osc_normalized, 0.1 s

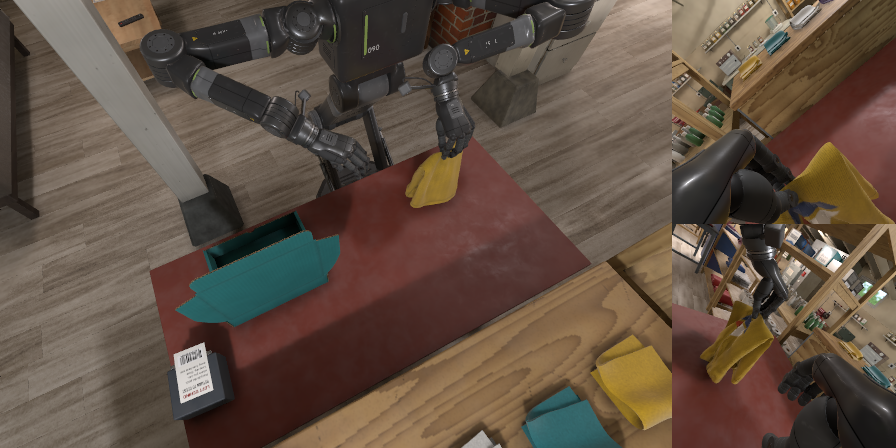R 332 -247 232, 20 24 -95, 61 73 31, 47, tips 16 16 124, 21 78 125, 4 78 126, -13 78 122, -28 80 109. L 401 -2 223, 14 -1 -99, -99 6 -14, 0, tips 14 -36 125, 21 -52 126, 4 -50 127, -12 -47 122, -27 -49 109. Base. Camera 826 -492 932, -45 17 -88, 44 90 -5

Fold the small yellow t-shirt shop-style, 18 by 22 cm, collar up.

[0.000, 0.000, 0.000, 0.000, 0.000, 0.000, 0.02, 0.000, 0.000, 0.000, 0.000, 0.000, 0.000, 0.000, 0.000, 0.000, 0.000, 0.000, 0.000, 0.000, 0.000, 0.000, -0.012, 0.006, 0.049, 0.000, -0.005, -0.069, 1.00, 0.000, 0.000, 0.000, 0.000, 0.000, 0.000, 0.000, 0.000, 0.000, 0.000, 0.000, 0.000, 0.000, 0.000, 0.000, 0.000, 0.000, 0.000]
